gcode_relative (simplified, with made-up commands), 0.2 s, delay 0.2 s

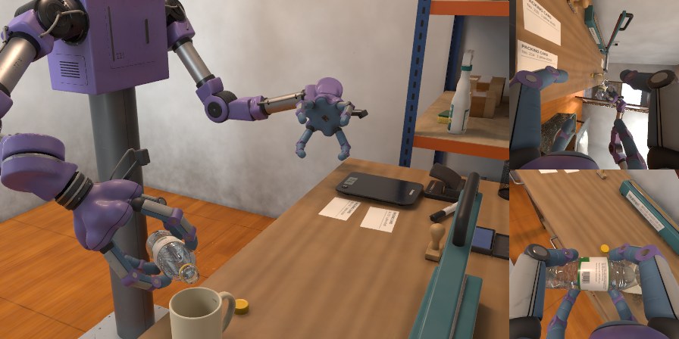R 662 -570 105, 56 46 -69, 34 -88 -32, 82, tips 0 -53 178, 51 -1 177, -1 49 177, -49 0 178. L 721 30 173, 29 -92 -26, 73 4 68, 132, tips 0 76 179, 75 0 179, 0 -75 179, -75 0 179. Camera 1124 -1132 530, -44 83 -35, 88 47 0

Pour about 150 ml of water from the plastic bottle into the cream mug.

T1 G91 G1 X0.1 Y-0.1 Z7.3 A2.9 B3.5 C0.1 S64.2
T2 G91 G1 X0.0 Y0.0 Z0.0 A0.0 B0.0 C0.0 S132.2
